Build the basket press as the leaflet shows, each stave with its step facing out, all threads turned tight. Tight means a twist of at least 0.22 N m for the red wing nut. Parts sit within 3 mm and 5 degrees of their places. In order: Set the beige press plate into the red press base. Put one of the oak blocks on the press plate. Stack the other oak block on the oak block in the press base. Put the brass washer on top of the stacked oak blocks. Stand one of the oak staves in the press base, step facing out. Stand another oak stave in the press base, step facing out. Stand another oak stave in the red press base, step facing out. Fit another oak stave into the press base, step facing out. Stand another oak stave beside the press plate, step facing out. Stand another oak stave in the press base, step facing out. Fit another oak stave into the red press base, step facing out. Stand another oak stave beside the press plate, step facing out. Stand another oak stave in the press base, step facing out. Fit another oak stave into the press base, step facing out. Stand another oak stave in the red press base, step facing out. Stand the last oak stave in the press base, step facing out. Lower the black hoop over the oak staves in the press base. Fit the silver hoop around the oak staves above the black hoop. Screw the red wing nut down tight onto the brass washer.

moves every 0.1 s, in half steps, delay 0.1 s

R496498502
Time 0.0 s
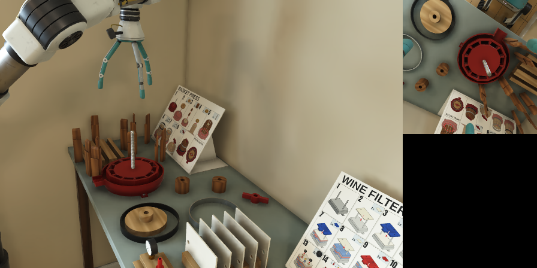C522 R447568515500600500449500586175t500404700i583548700m417548700e425513431

R496494502
R496484500e510504497
R496468500e516496498
R494452499e518486498
R494440499e516476500
R494432501500500498500e514470503
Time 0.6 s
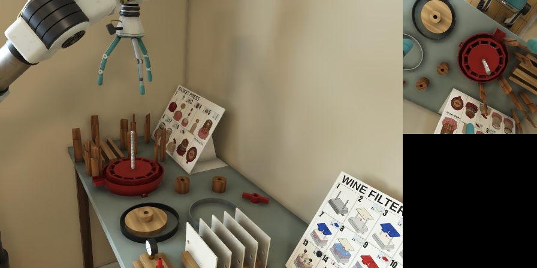C522 R447564515500600500449500586175t500404700i583548700m417548700e426512431

R498432502e512466503
R498438502e510464503
R498446502e508464501
R498448502e508464501
R498446502e508464501
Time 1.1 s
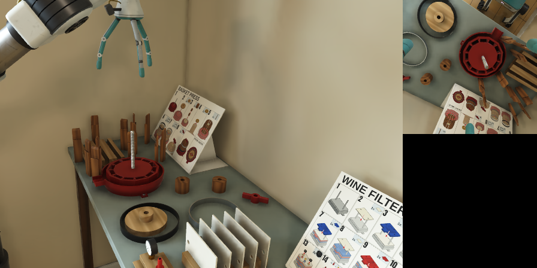C522 R447551515500600500449500586175t500404700i583548700m417548700e428504432

R496446500e508464501
R496450500e508464499
R496450502e510464499
R498444502e510462501
R498442502e512462503
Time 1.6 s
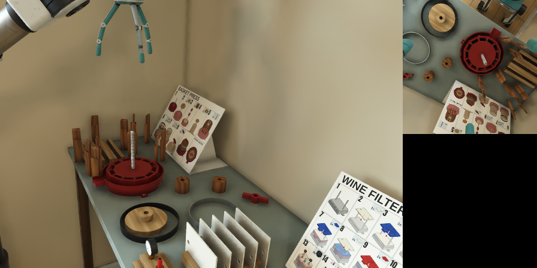C522 R447541515500600500449500586175t500404700i583548700m417548700e429496432

R498444502e512464503
R496444502e512466503
R496450502e514472501
R496460502e516476500
R496476502e516490500
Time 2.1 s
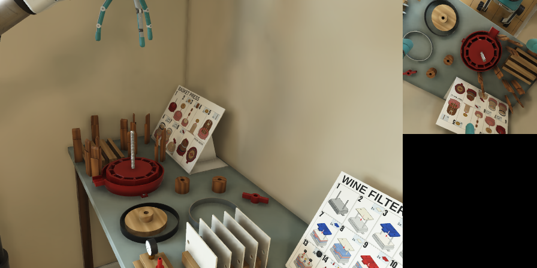C522 R447530515500600500449500586175t500404700i583548700m417548700e431488433

Re512500499
R496496500500500502500
hold
hold
hold
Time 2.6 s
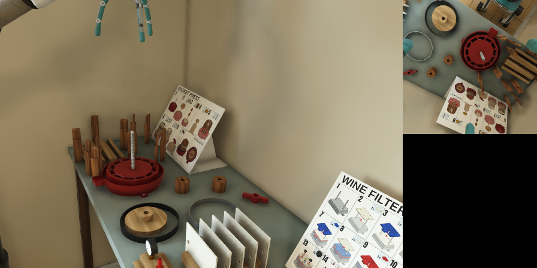C522 R447528515500600500449499586175t500404700i583548700m417548700e433487433

R496496502
B505497506
B515492521
B528485539
B539479554
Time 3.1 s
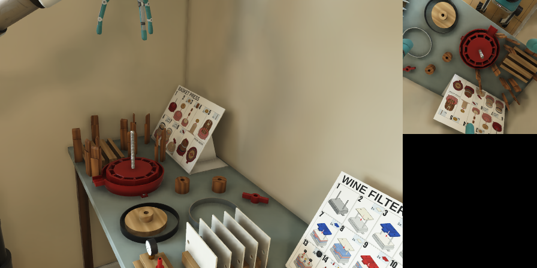C522 R448527521500600501445500584175t500404700i583548700m417548700e437487436

R508502501 B546476562
B548476564
B545478560
B536482549
B524489533
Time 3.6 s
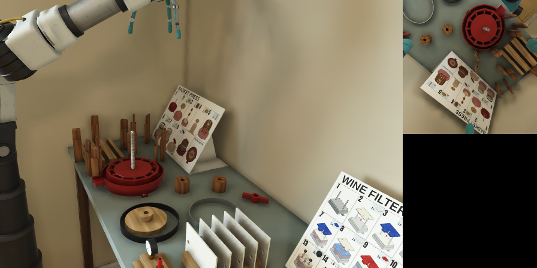C522 R466528550499600500429499570175t500404700i583548700m417548700e470487465

B511496515
hold
R486494499500500498500
hold
hold
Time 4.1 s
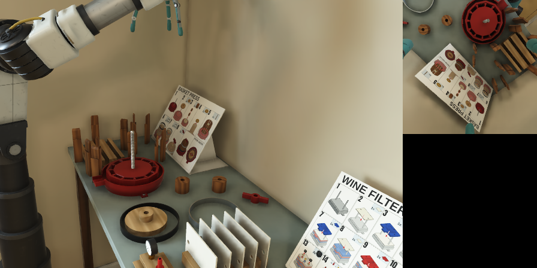C522 R465527558500600500426500567175t500404700i583548700m417548700e477486477

hold
R503498494
hold
hold
hold
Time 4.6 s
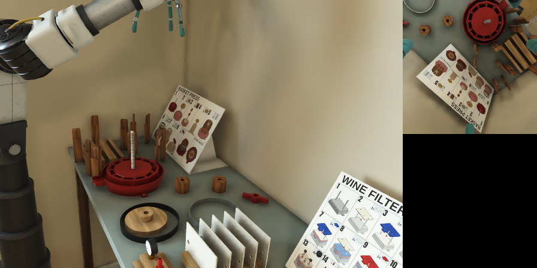C522 R467527557500600500426500567175t500404700i583548700m417548700e477487475

hold
R496498500
R501504494500498500500
R507516489500496502500
R516532479500494502500
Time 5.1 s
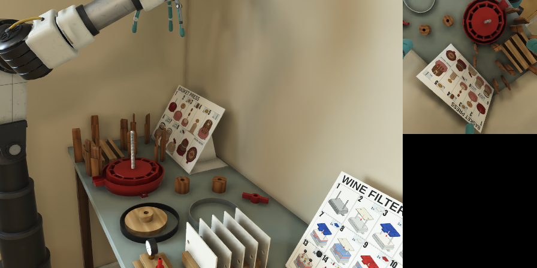C522 R467528557500600500425500567175t500404700i583548700m417548700e477487475

R527548468502490504500
R534564457502488504500e536556443
R538580443503484506500e541572432
R541594432503482506500e540582417
R540606421503480506500e537592405
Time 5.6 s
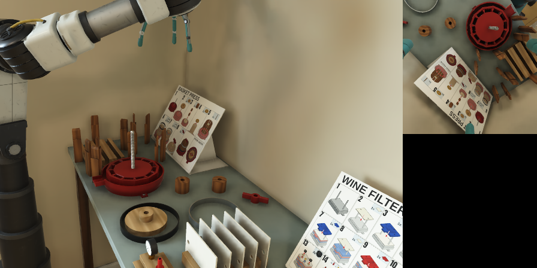C522 R473540549496600501420497560175t500404700i583548700m417548700e483495467

R537614411504478504500e528592392
R532620401504476504500e519596383
R524622392504476502500e508596374
R515624383502476500500e496598367
R506622378502476500500
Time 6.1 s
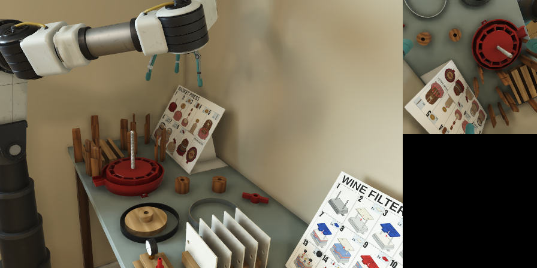C522 R481564530493600503412492547175t500404700i583548700m417548700e488514445

R496616375502476498500
R486606376502476498500
R477596377500478496500
R471584383499478494500
R466574390499480494500
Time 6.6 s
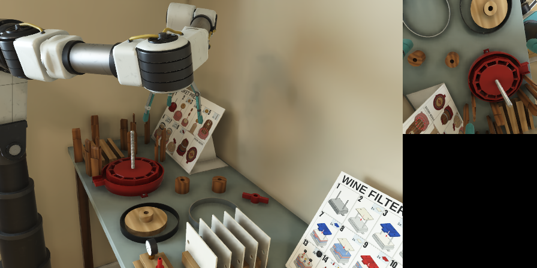C522 R480588504494600504405493531175t500404700i583548700m417548700e482529417

R463562398497480494500
R464550410497484494500
R467540423496486496500
R470530437496488496500
R476522454496490498500
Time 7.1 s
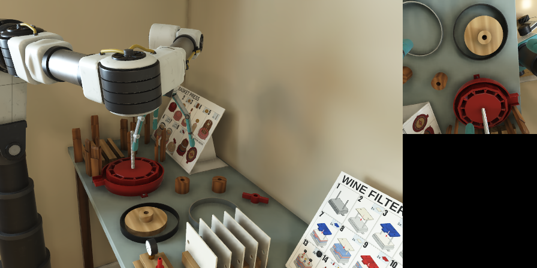C522 R474600485498600502402498519175t500404700i583548700m417548700e470535397

R481512468
R488506483498496498500
Re487490487
hold
hold
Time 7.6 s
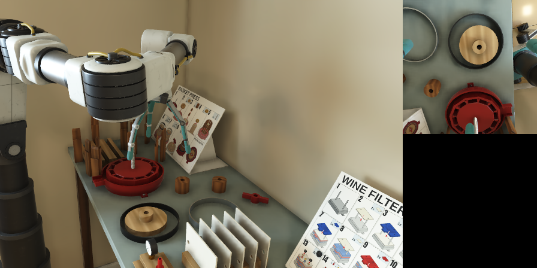C522 R471602479500600500401500515175t500404700i583548700m417548700e464536391

hold
hold
R492528497t500503500i497499500m503499500
R488560495t500509500i492496500m508496500
R483596492t500512500i490494500m510494500
R481616490t500511500i491494500m509494500
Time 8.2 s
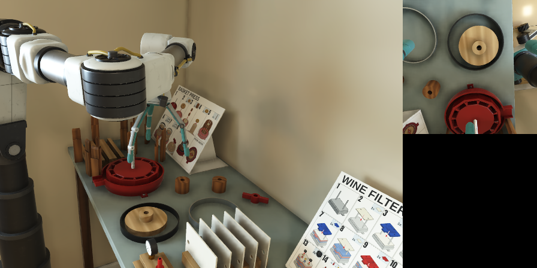C522 R471606479500600500401500515171t500408700i579546700m421546700e464535391

R479628488t500511500i491494500m509494500
R477632488500502500500t500511500i491495500m509495500
R477634488t500511500i490495500m510495500
R477632490t500511500i490495500m510495500
R481618490t500511500i490494500m510494500
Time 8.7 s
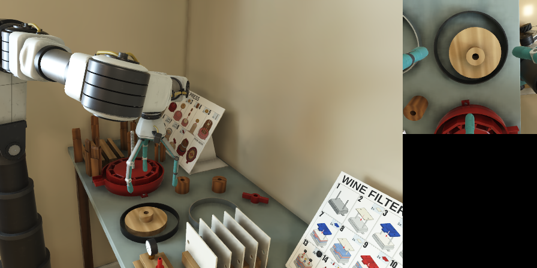C522 R467632477499600500401499516134t500428700i563537700m437537700e465536392

R485596493t500511500i491494500m509494500
R490562495t500511500i490494500m510494500
R492530497t500511500i490494500m510494500
Rt500511500i490494500m510494500
Rt500512500i490494500m510494500
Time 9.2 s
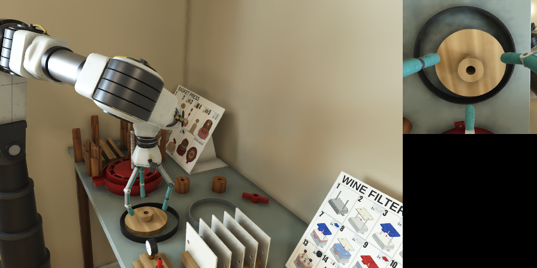C522 R465651475499600500401499516097t500446700i548527700m452527700e469538396

Rt500512500i490494500m510494500
Rt500501500i498499500m502499500
Rt500513498i484491497m516491497
Rt500503500i498499500m502499500
R496496502t500509498i490494498m510494498
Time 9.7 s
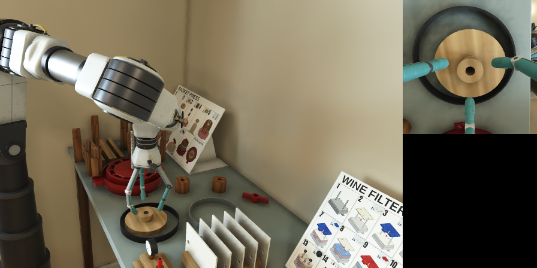C522 R465651475499600500401499516068t500460699i535520699m465520699e469538396

R496494502t500497501i503502501m497502501
hold
R496496500
hold
hold
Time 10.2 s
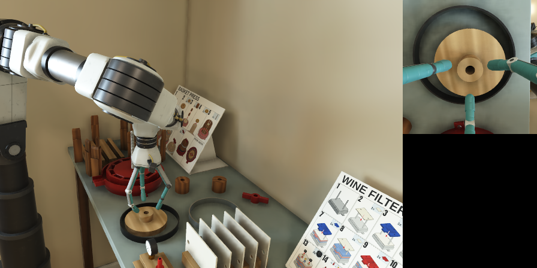C522 R465651475499600500401499516061t500463700i532518699m468518699e469538396

R496518500
R496536500
R496550500
R498550500
R496536500
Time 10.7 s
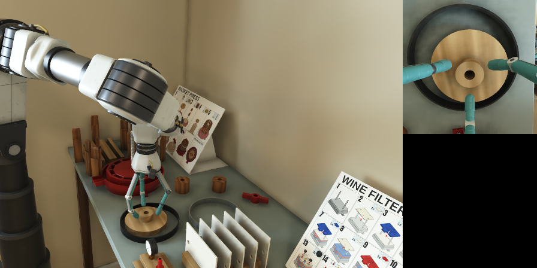C522 R465656475499600500401499516061t500463700i532518699m468518699e470539398

hold
hold
Rt500503500i498499500m502499500
Rt500509500i493496500m507496500
Rt500513500i490494500m510494500
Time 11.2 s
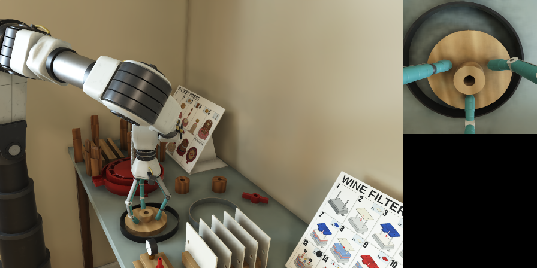C522 R465660475499600500401499516059t500465700i531518699m469518699e472540400

Rt500513500i490494500m510494500
Rt500512500i490494500m510494500
Rt500505498i495497498m505497498
Rt500514494i482489493m518489493
Rt500524490i469482486m530482486
Rt500527490i466480485m534481485
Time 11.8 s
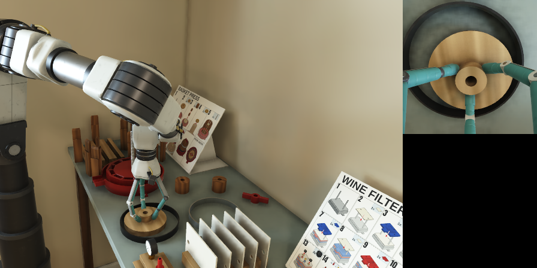C522 R465660475499600500401499516037t500476699i522513699m478513699e472540400

R498494502
R498488502i466479485
R498460502
R496426502t500524492
R493390507
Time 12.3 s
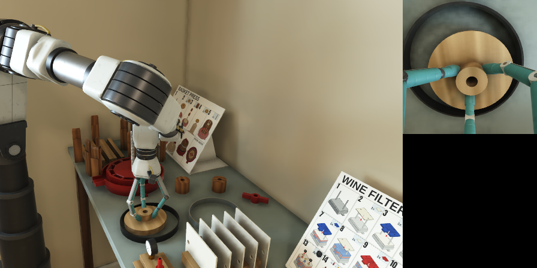C522 R465659475499600500401499516035t500478698i521513699m479512699e471540400

R491366515
R487360533
R481364552m534483486
R473376574
R465388591
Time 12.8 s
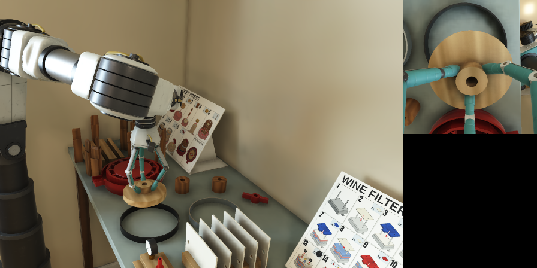C522 R463634480500600500401500516035t500478698i521513699m479512699e468536395

R460402607
R455414616e579500624
R454422620
R454424622
R452424622
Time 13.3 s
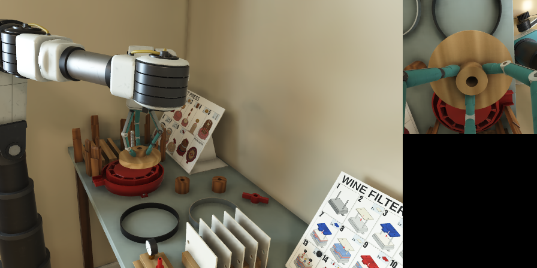C522 R456614501500600500401500516035t500478698i522513699m479512699e482537417

R452426622
R452426622
R454432620
R455464614e508478631
R460504601
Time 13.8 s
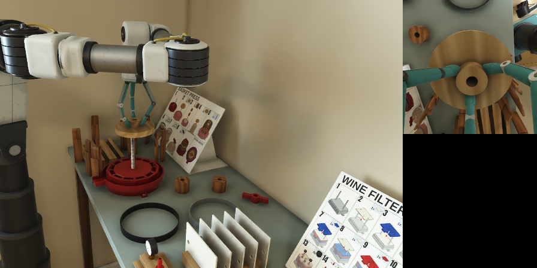C522 R448600526500600500401500516035t500478698i522513699m479512699e491533450

R471536570m534484486
R484548537
R493538511
hold
hold
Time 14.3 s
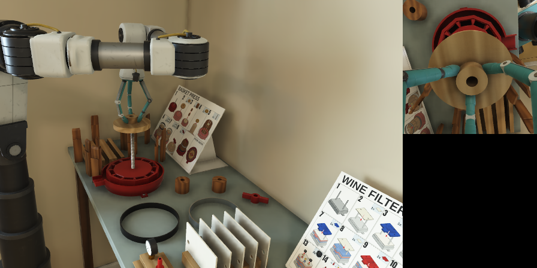C522 R443605540499600499401500516035t500478698i522513699m480513699e491534467

hold
hold
hold
R496500500
R496504498
R496508498
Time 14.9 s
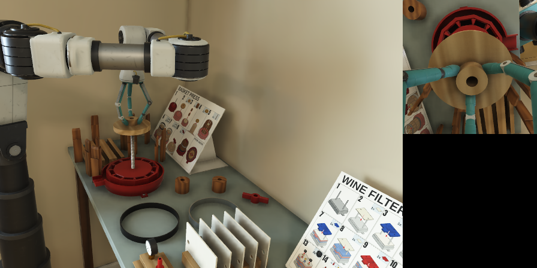C522 R443606540499600500401499516035t500478698i522513699m480513699e492534466

R496510498
R496510500t500523493i465480484m535484485
R496512500
R496512500
R496512500
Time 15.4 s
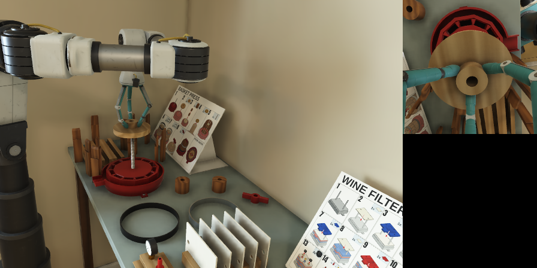C522 R443609540499600500401499516035t500478698i522513699m480513699e492536466

R496510500
R496508500
R498506500
hold
hold
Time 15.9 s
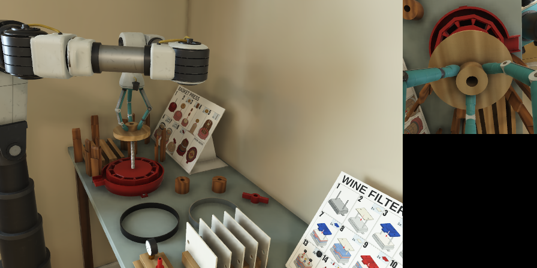C522 R443611540499600500401499516035t500478698i522513699m480513699e492537466

R496496500
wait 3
R496528500t500528490i457477478m540480481
R498560500t500537485i447471469m551473472
R498592500t500539484i445470467m553473470
R498604500
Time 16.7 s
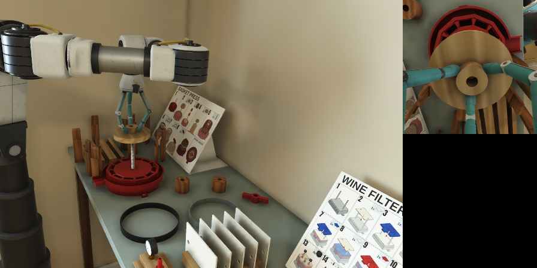C522 R443615539499600500401500516035t500478698i521513699m480512698e492539466

R496612500i445469467
R494612499i446469467e494548499
R494600499m554474469e494540499
R494582497
R496558498
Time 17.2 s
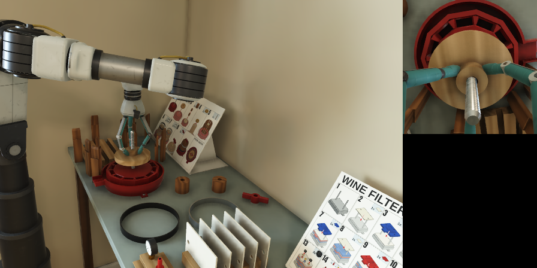C522 R443637540499600500401499516034t500479698i521513699m480512698e491549467

R496536500
R496518500i445469466m553474470
Rt500529489i457476478m542480480
Rt500510497i484491495m515493495
Rt500499500i500500501m500500501
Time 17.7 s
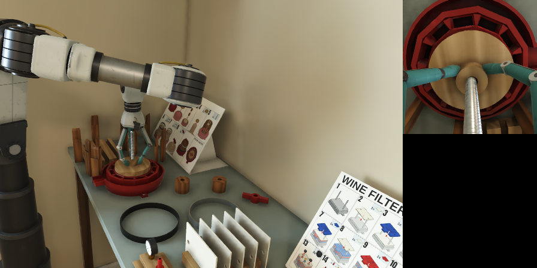C522 R443646539499600500401499516035t500478698i521513699m480512698e490553467

Rt500499500i501501500m499501500
Rt500499500i501501500m499501500
Rt500499500i501501500m499501500
Rt500494500i504502500m496503500
Rt500489501i508504500m492504500
Rt500491501i509504500m493503500
Ri508503500
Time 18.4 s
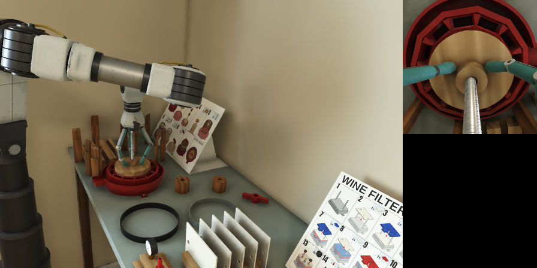C522 R443646539499600500401499516054t500467699i529517699m472517699e490553467

R496492500i503501500
R496466500i499499500
R498430500i497499500
R498394502
R500372500
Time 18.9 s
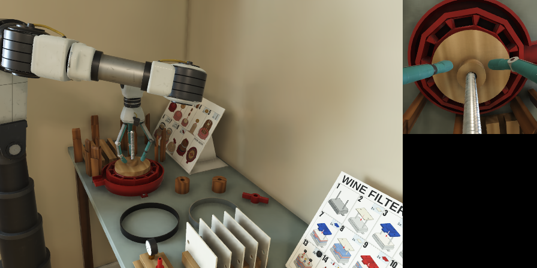C522 R443640539499600500401499516059t500465699i532518699m470517699e490551467

R516370496e509436473
R539386488t500496500i502501500m497502500
R570442481t500493500i505503500m494504500
R595504475
R609554472
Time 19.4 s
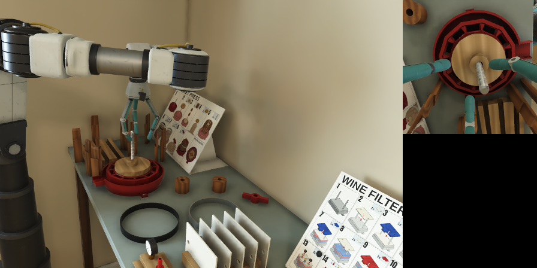C522 R450619538499600500401499516067t500460699i534520699m466520699e492540461

R613576471
R613584471
R611584470
R611584470
R607584472
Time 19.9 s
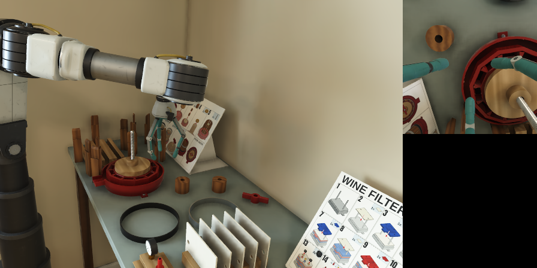C522 R474635532499600500401499516071t500458699i536521699m464521699e491545447

R593580477e494520477
R570570481e497514492
R541548488e498510498
hold
hold
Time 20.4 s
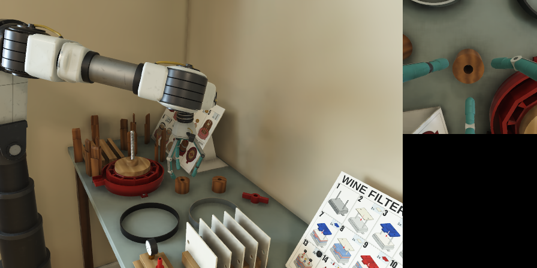C522 R490650527499600500401499516071t500458699i536521699m464521699e490548444

hold
hold
R496516500
R496534500
R496550500
R496550500
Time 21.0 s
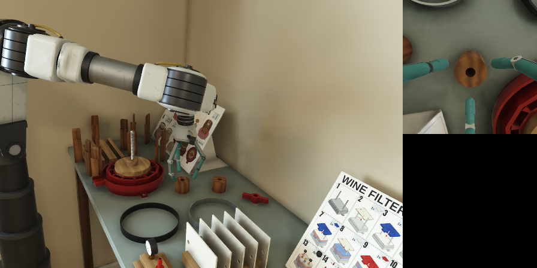C522 R490652527499600500401499516071t500458699i536521699m464521699e490549444

R498536500
hold
hold
Rt500502500i498499500m502499500
Rt500508500i493496500m507496500
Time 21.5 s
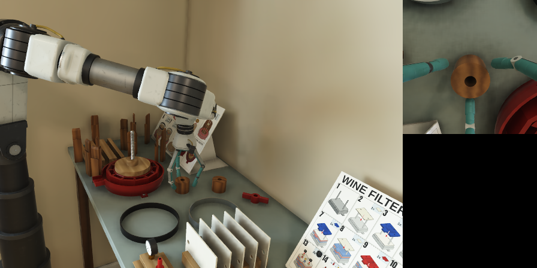C522 R490659527499600500401499516071t500458699i536521699m464521699e489552445

Rt500512500i490494500m510494500
Rt500512500i490494500m510494500
Rt500512500i490494500m509494500
Rt500501500i499499500m501500500
Rt500509497i486492496m513493496
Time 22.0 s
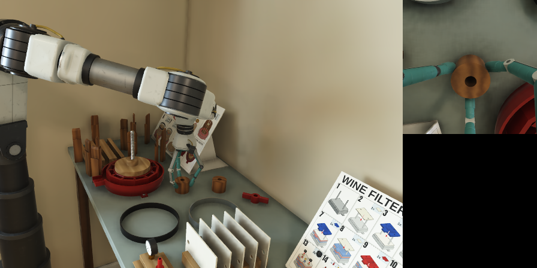C522 R490659527499600500401499516048t500471700i527516700m473515699e489552445

R496498500t500519493i473484490m526485491
Rt500527491i465479486m534480487
R496496500i465479486m533481487
R496488500
R496462502m533482487
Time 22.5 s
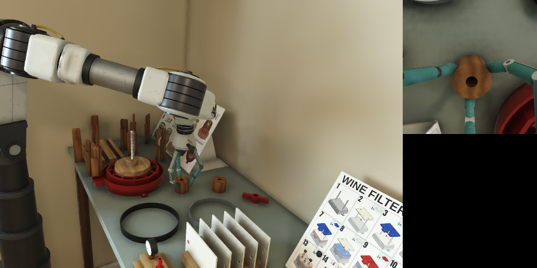C522 R490659527499600500401499516045t500473698i526516699m475514699e489552445

R492432503
R479402506
R463384509
R443380513
R426384517e505460507
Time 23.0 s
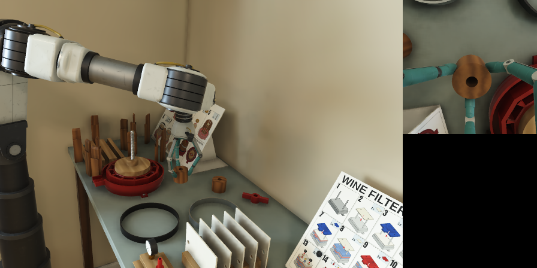C522 R488646528500600500401500516045t500473698i526516699m475514699e490548443

R416390520t500524492i465478485m533483487
R410392522
R407394523
R405394523t500523493i466478486m533483487
R407396523
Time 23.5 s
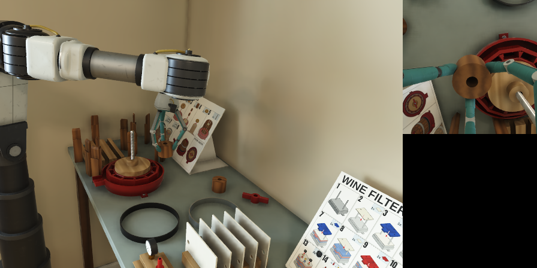C522 R472624532500600500401500516045t500473698i526516699m475515699e491540446

R405396523
R407396523
R407402523
R410436522
R416478518
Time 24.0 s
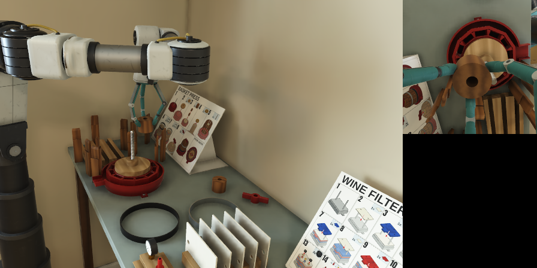C522 R453603537500600500401500516045t500473698i526515699m476515698e492533458

R441516512
R465536507e501514514
R486532501i465480486e500510496
hold
hold
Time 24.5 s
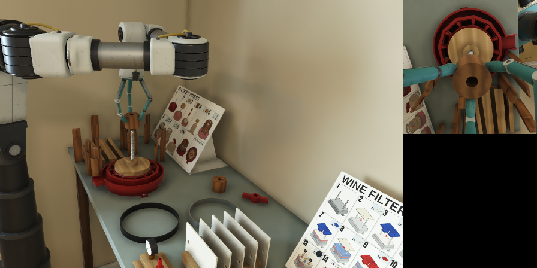C522 R443604540500600500401500516045t500473698i526515699m476515698e491533467

hold
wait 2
R498502500
R498506500i465479485m534484487
R498510500
R498510502
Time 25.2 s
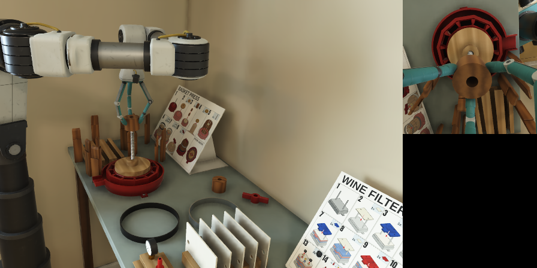C522 R443605540499600500401499516045t500474698i526516699m476515698e492534466

R498510502
R498510500
R496512500t500522494i464480485
R496512500
R496512500
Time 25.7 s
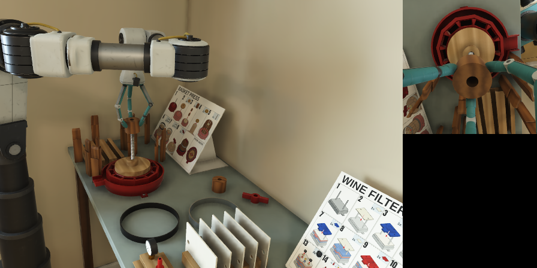C522 R443608540499600500401499516045t500474698i527516699m476516698e492535466

R496510500
hold
R496502500
hold
hold
